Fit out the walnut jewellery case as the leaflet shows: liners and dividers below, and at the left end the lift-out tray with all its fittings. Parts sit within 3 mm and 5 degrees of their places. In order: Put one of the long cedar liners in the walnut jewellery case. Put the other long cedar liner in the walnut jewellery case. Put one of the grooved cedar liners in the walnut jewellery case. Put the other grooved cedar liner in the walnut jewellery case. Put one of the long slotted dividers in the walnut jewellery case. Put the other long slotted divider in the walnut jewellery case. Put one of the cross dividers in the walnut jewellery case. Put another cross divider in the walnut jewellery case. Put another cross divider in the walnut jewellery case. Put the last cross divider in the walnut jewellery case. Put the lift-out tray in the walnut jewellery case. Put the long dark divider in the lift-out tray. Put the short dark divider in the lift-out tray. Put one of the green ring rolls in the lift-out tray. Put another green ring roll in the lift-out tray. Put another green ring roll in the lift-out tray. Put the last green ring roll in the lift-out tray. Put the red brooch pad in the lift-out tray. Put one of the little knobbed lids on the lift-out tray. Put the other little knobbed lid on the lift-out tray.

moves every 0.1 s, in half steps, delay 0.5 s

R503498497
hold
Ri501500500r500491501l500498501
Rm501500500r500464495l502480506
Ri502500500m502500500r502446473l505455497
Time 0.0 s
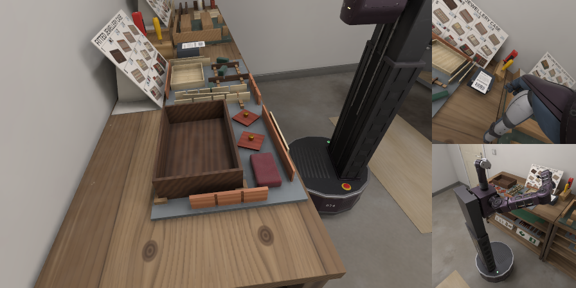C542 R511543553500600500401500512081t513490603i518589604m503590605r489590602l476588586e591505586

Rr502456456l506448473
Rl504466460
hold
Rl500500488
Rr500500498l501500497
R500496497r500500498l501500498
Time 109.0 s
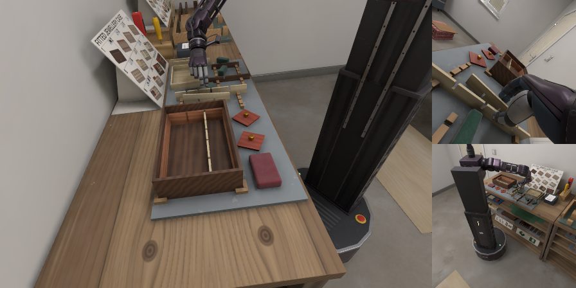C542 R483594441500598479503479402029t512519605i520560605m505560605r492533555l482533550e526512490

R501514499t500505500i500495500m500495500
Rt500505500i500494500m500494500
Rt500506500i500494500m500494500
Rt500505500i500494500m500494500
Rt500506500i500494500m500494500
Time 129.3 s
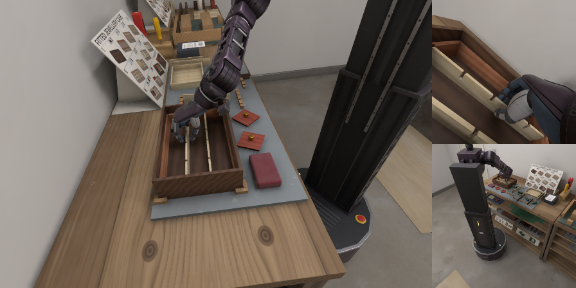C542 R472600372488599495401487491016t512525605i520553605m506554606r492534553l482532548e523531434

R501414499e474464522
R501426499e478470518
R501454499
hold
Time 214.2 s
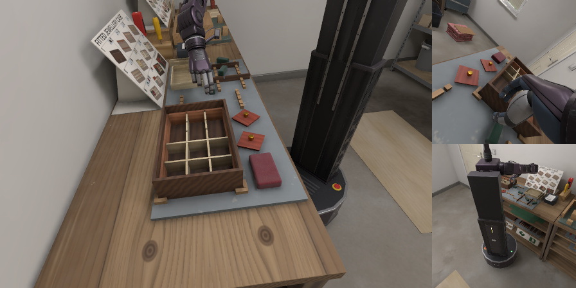C542 R487586418503600497518496402029t512519604i519560605m505560605r492534556l482533550e496516496

R472500640501506501500
R471500639501506501500
R472500640501504501500
R471500639501504501500
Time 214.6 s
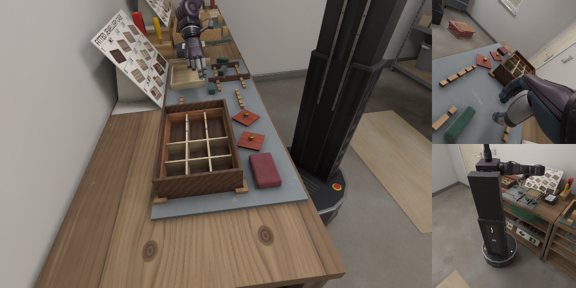C542 R481585445502600497515496401029t512519604i519560605m505560605r492534556l482533550e502512518

R472500640501504501500
R471500639501504501500
R474506631501504501500
R476516612500504503500
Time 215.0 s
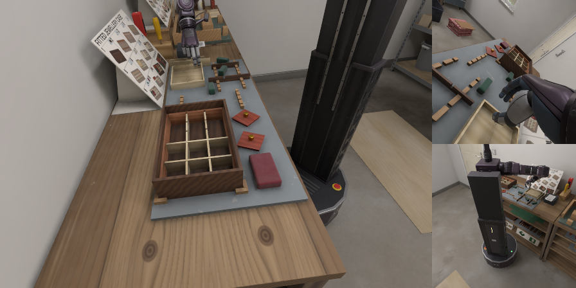C542 R475585473502600496511496401029t512519604i519560605m505560605r492534556l482533550e510508533

R486538570e488526481
R495554530e483540472
R498542504
hold
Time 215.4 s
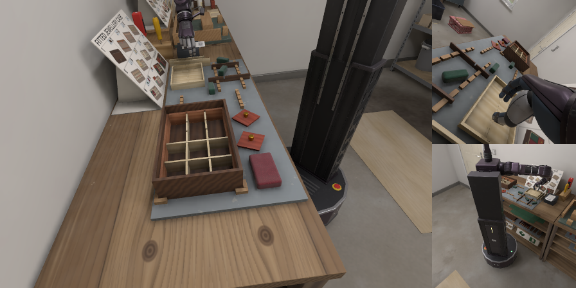C542 R469585500501600497508496400029t512519604i519560605m505560605r492534556l482533550e515504539

hold
hold
hold
hold
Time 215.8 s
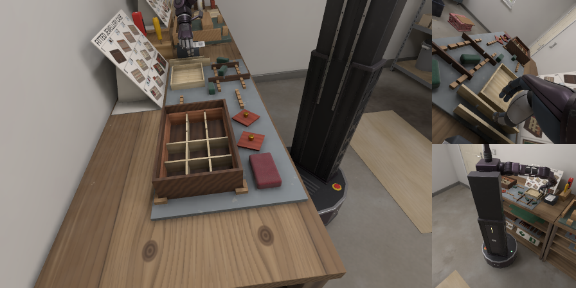C542 R466593513500600496507496400029t512519604i519560605m505560605r492534556l482533550e514508537

hold
R502516496501502499500t500505500i500496500m500495500
R502532496
R502536496t500505500m500495500e496542481
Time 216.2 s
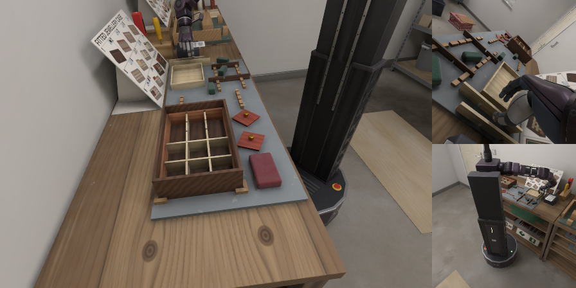C542 R466594513500600496507496400029t512519604i519560605m505560605r492534556l482533550e513510536

R501528499t500504500i500496500m500495500
R503514500500500500500t500504500m500495500
Rt500504500i500496500m500495500
Rt500504500i500496500m500495500
Rt500505500i500496500m500495500
R501500499t500505500i500496500m500495500
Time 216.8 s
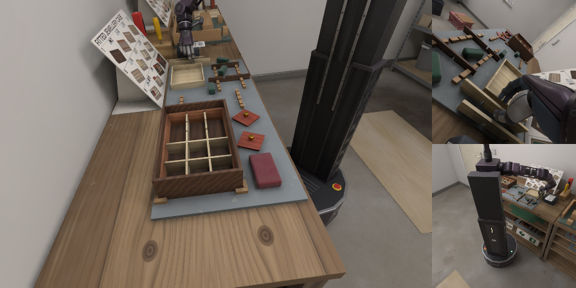C542 R466599512500600497506497400020t512523604i519556605m505555605r492534556l482533550e513514534

Rt500505500i500496500m500495500
Rt500502500i500496500m500499500
R503494497t500500499i500496500
R501472499t500500499i500495500m500500499
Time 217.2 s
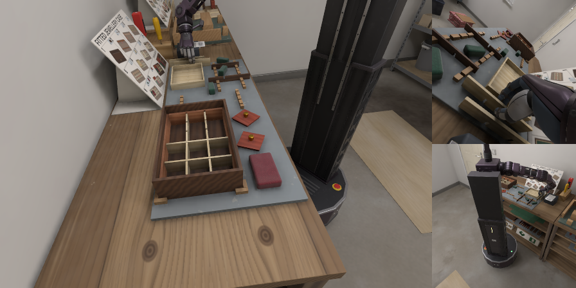C542 R466601513501600497506497400010t512528605i519552605m505549605r492534556l482533550e513517533

R501444499t500503499i500499500m500498499
R501412499t501507498i500500499m500497498r500500499l500500499
R503398492m500497499r500500497l500500498
R504400463t501506499i500499499
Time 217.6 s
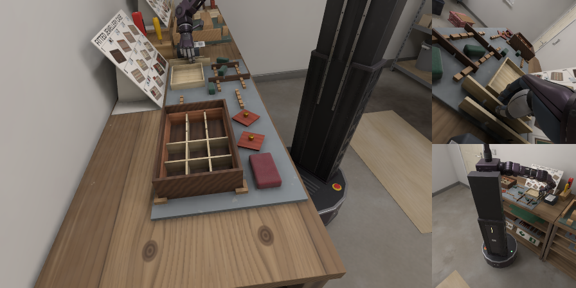C542 R466601513500600497506497400003t512531605i520547605m505546606r492534556l482533550e513517533

R507420431l501501498
R511452400i499497499r500501498
R511480383500502500500
R512496372
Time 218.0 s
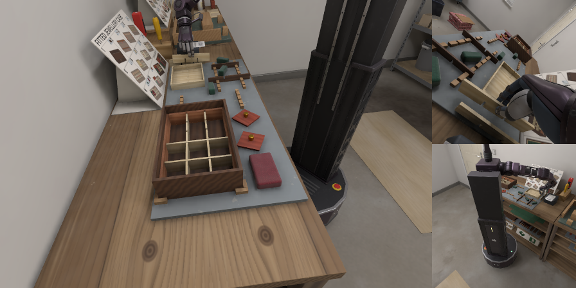C542 R466592513500600497506497400002t512531604i520545606m505546605r492534555l482533550e515509538

R512500372500502503500
R513498370
R513498370
R513498373
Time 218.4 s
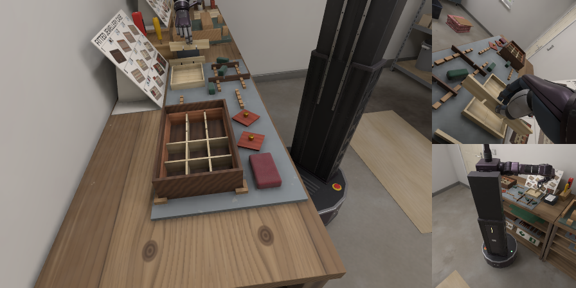C542 R467576502500600497506497400002t513532605i520547605m506546606r492534552l482533547e517500542

R513500373
R513500373
R515498372500502503500
R513498373
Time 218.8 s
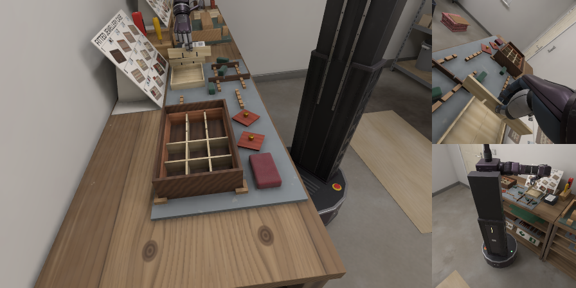C542 R470576474499600498505498400002t513532605i520546605m506546606r492535552l482534547e512506535

R513498373
R513500376
R513498373500502503500
R513498373
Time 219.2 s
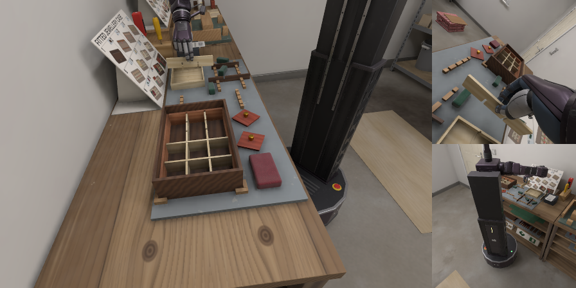C542 R472576453499600497505498400002t513532605i520546605m506546606r492535552l482534547e507512527

R515498372
R515500375
R513498376
R514498380500502503500e506504386
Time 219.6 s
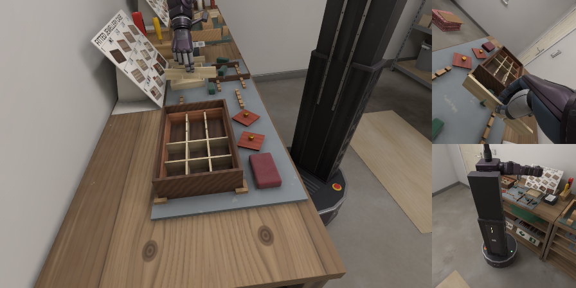C542 R474576429498600498504498400002t513532605i520546605m506546606r492535552l482534547e500518510

R514498389e511496391
R510508414
R508516441t499505499
R505514470
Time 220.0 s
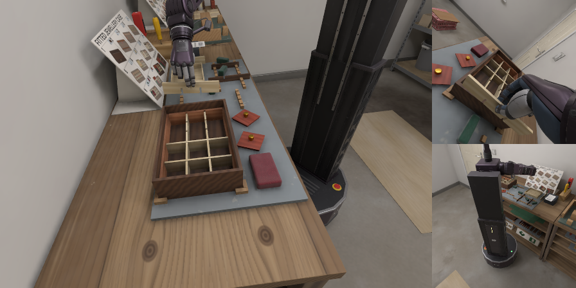C542 R476576404497600498504498400002t513532605i520546605m506546606r492535552l482534547e498522489

hold
hold
hold
hold
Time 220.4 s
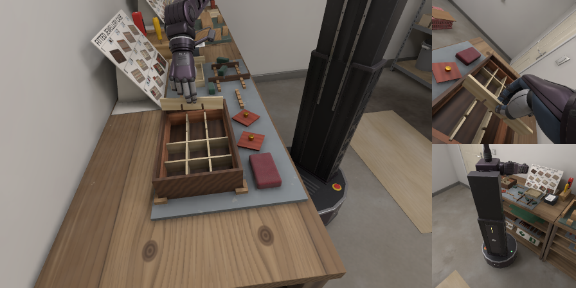C542 R478577383497600498503498400002t513532605i520546605m506546606r492535552l482534547e500522468

hold
hold
R503506500503494503500
R504516499506488503500
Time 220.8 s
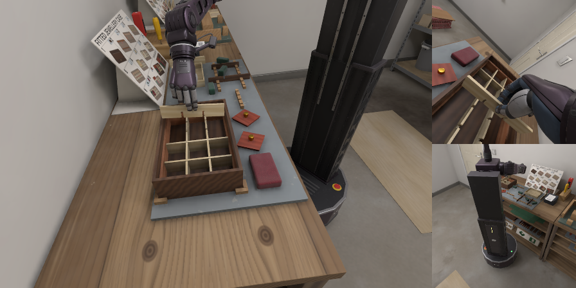C542 R479579379497600498503498400002t512532605i520546605m506546606r492535552l482534547e501523463

R506530497504488502500
R504538499501492501500
R506536500
R504528502501500504500
R504522499
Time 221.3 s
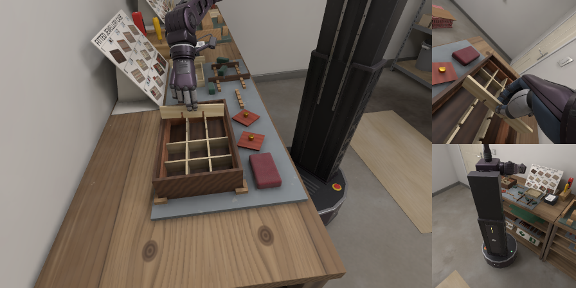C542 R479579379495600499505499400002t512532605i520546605m506546606r492535552l482534547e502523463

R503518500500500503500
R506514500
R506508500500500497500
R506506500500500494500
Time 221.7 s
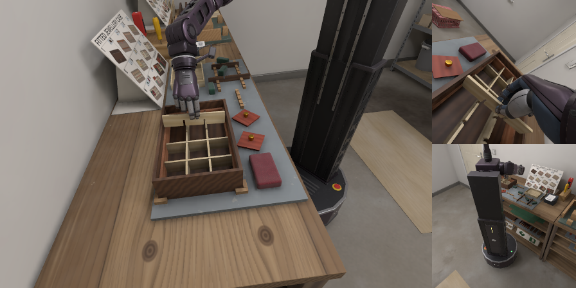C542 R479586379495600500510500400002t512532605i520546605m506546606r492535552l482534547e504526460

R503508500502500493500
R500510497506500495500
R497514494510500493500t501505498i500498500
R500518494513500496500
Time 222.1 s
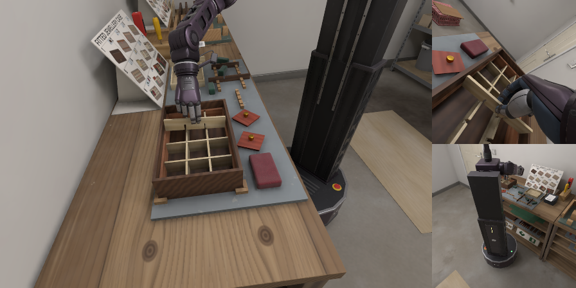C542 R479590379494600500510501400002t512532605i520546605m506546606r492535552l482534547e505528459

R502522496513500499500
R503516497
R503508497
R503502497501500501500
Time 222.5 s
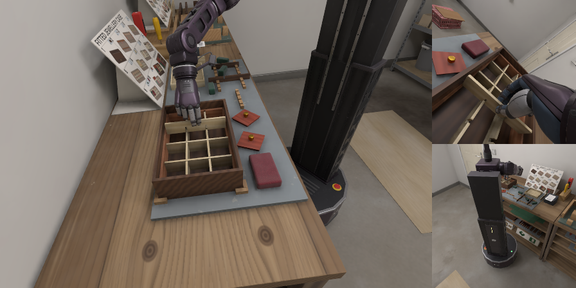C542 R479592379498600502510503401002t512532605i520546605m506546606r492535552l482534547e507528457

R502502496
R503502494
R504504496499500501500
R503506503490500501500
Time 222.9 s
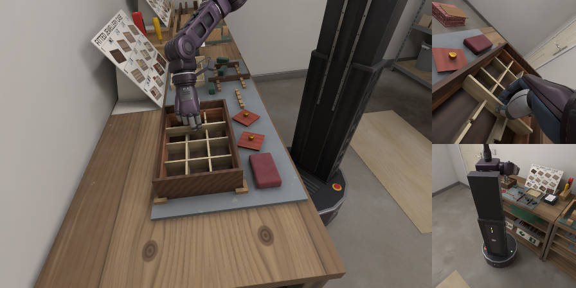C542 R479595378499600509510509401002t512532605i520546606m506546606r492535552l482534547e511528448

R501508507483500499500
R500506508485500498500
hold
hold
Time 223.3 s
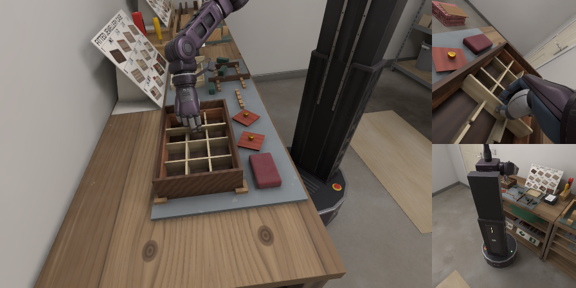C542 R479596378499600509510509401002t512532605i520546606m506546606r492535552l482534547e512527446

hold
hold
R504500502
R506508500
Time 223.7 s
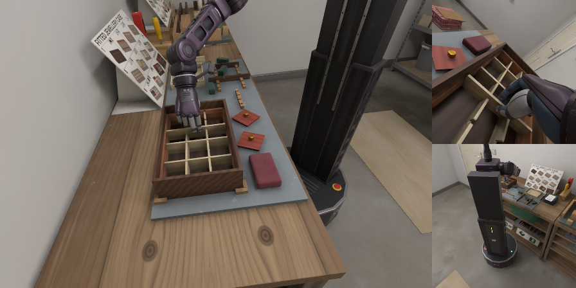C542 R479597378500600501510501401002t512532605i520546606m506546606r492535552l482534547e511530451

R507514502
R507516499500502500500
R506512500
hold
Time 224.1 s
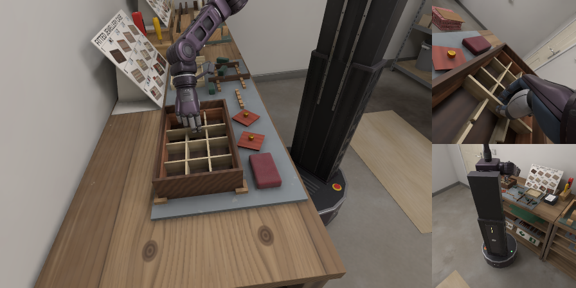C542 R479597378500600501510501401002t513532605i520546606m506546606r492535552l482534547e511531451

R503502500
hold
Rt503505499i499497499
hold
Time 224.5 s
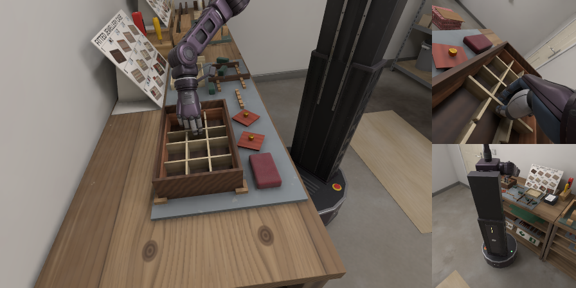C542 R479600378500600501510501400002t512532605i520546606m506546606r492535552l482534547e512531450

Rt501503499i500499499m500499499
Rt499500500i501500500m500500501
Rt499498500i500503500m500502500
Rt499496500i500505500m500504500
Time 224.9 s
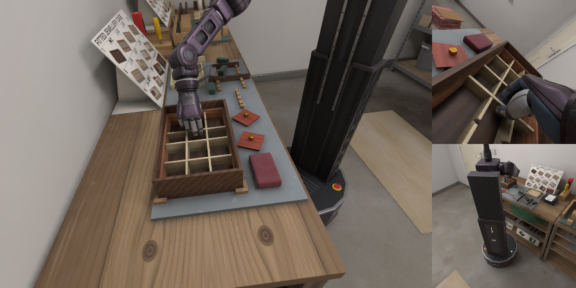C542 R479600378500600501509501400002t513531605i520546606m506546606r492535552l482534547e512532450

Rt500493500i499507500m500508499r500500501l500500501
Rt500496500m500506500r500500502
Ri500503500r500499503
Rt501500500l500500501
R503480500l500500501
R501450499r500500501l500500501
R499426517e451472565
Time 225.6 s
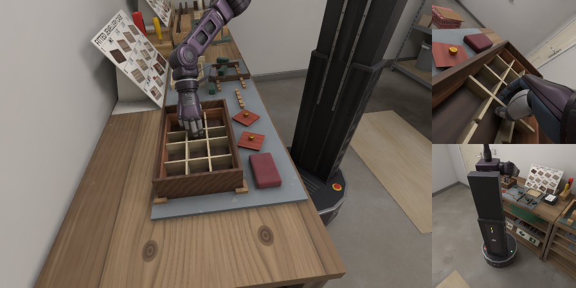C542 R479601378500600501509501400010t512528605i520550605m506550606r492535552l482534547e513532450

R497418547503500500500
R493434586506500500500l500499501
R490464616507500499500
R487490635508500500500
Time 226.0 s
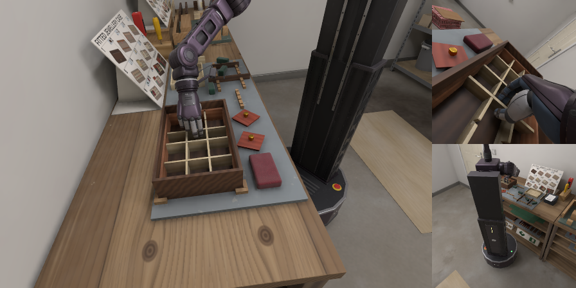C542 R480600378500600501509501400015t512525605i520553605m506553606r492534555l482534548e512532451

R485500642508500500500
R483500641508500500500e493480619
R483500641510500499500
R485500640510500499500
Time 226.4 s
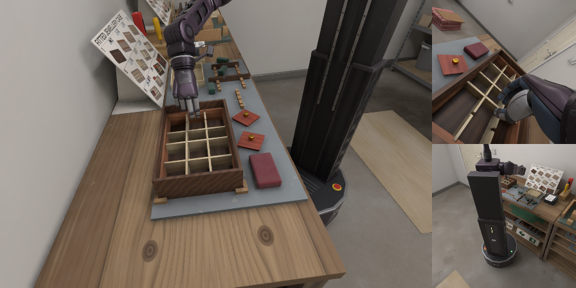C542 R478586386499600502509502400015t513525605i520553605m506553606r492534555l482533549e502526466

R485500642510500499500
R485500640510500499500
R484500638511500500500
R484500638510500502500
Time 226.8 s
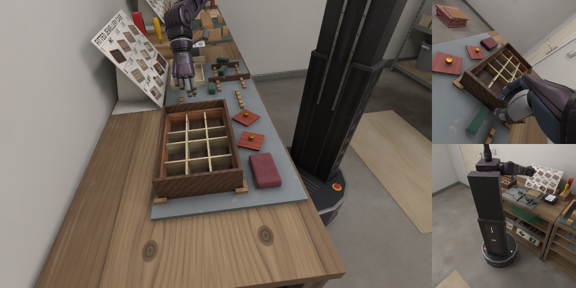C542 R475584412498600507509507401015t513525605i520553605m506553606r492534555l482533550e498523490

R484498638508500500500
R483498641510500499500
R482500639510500499500
R484500638510500502500
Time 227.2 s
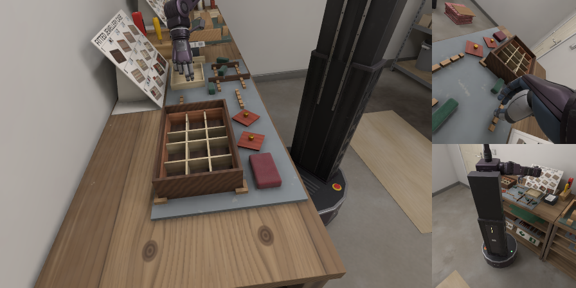C542 R471584440498599513509513401015t513525605i520553605m506553606r492534555l482533550e501519510

R484500638510500502500
R484500638511500500500
R482500639510500499500
R484506632508500500500
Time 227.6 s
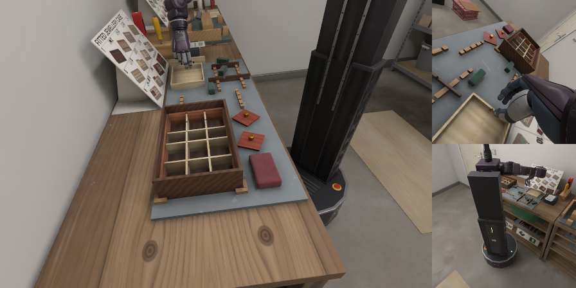C542 R467584467498598519509519402015t513525605i520553605m506553606r492534555l482533550e506513526

R486518620508502500500
R490534586507500502500
R496552542e488526481
R500550508
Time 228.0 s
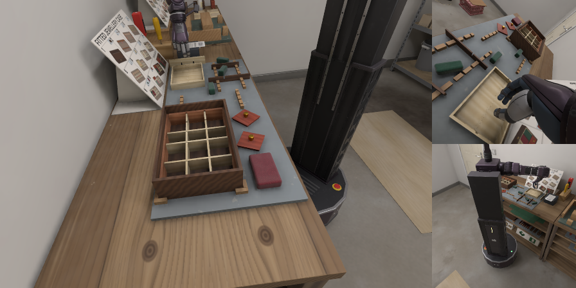C542 R464585495497597525509525404015t513525605i520553605m506553606r492534555l482533550e512508535

R500528497
hold
hold
hold
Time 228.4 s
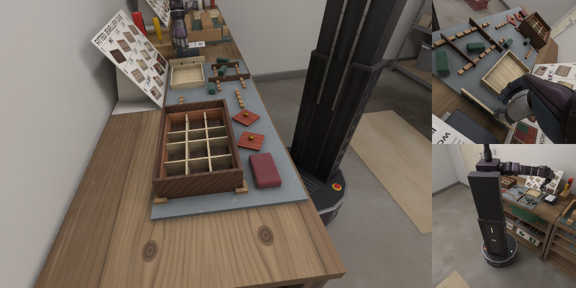C542 R460588518498595530508530405015t513525605i520553605m506553606r492534555l482533550e514507537

hold
hold
hold
R500514497
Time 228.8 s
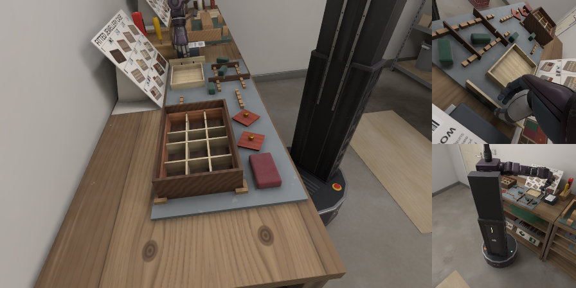C542 R460594519497595530508530405015t513525605i520553605m506553606r492534555l482533550e512510535

R499528496
R499536496501500499500
R497530497
R500518497
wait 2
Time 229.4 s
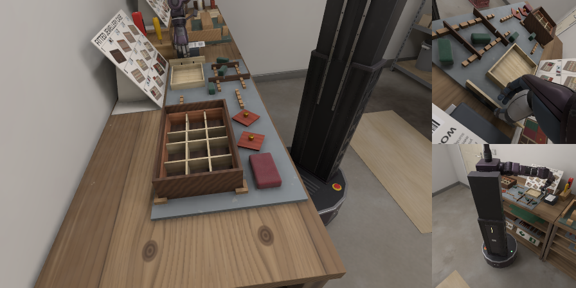C542 R460595519497595530508531405015t513525605i520553605m506553606r492534555l482533550e512511534

hold
R502498496t500506500i500495500m500494500
R502500493
R502500490t500506500i500495500m500494500
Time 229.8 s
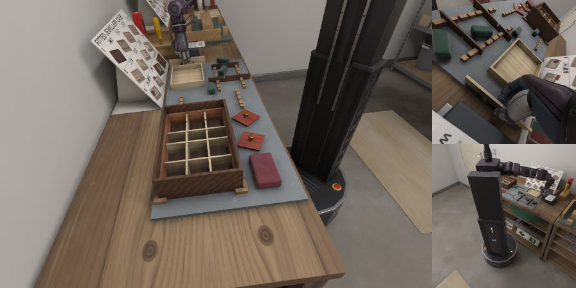C542 R459601519498595531509531405015t513525605i520553605m506553606r492534555l482533550e511516531

R502500490t500506500i500494500m500494500
R503498492t500506500i500495500m500494500
R503494494t500501499i500494499m499499499
R503470497t500507498i499498499m499497498
